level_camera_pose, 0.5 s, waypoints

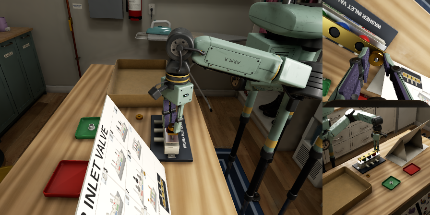R 53 377 522, 0 100 0, 55 0 -84, 27. Base. Camera 1383, 2 52 85, 100 -4 0
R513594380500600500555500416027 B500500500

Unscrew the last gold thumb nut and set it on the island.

R513594381500600500599500514022 B499500500
